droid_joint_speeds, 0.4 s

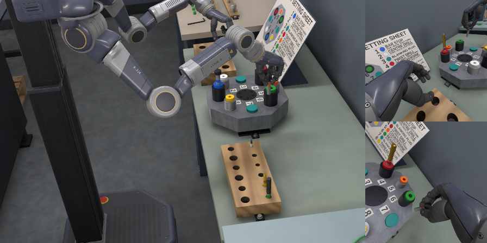R joints 23 49 -46 74 36 -69 -1, 631 -116 987, 4 2 -100, 90 43 5, 1, tips 14 37 125, 24 51 126, 6 55 125, -10 43 56, -22 42 51. L joints 48 34 -25 70 66 -83 -39, 541 289 952, -1 -48 -88, -90 39 -21, 30, tips 15 -25 124, 24 -69 125, 6 -69 125, -10 -40 66, -22 -39 60. Torso joints 663. Base. Camera 302 -1462 1820, 2 81 -58, 99 -8 -9

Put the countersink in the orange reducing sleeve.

[-0.59, 0.36, -0.02, -0.56, -0.07, 0.18, 0.36, 1.00, 0.000, 0.009, -0.004, -0.001, -0.004, -0.002, 0.000, -0.004, -0.001, 0.000, 0.000, 0.000, 0.000, 0.000, 0.000, 0.00, 0.00, 0.00, 0.00, 0.00, 0.00, 0.00, 0.69, 0.000, 0.000, 0.000, 0.000, 0.000, 0.000, 0.000, 0.000, 0.000, 0.000, 0.000, 0.000, 0.000, 0.000, 0.000, 0.001, 0.000, 0.000, 0.000]
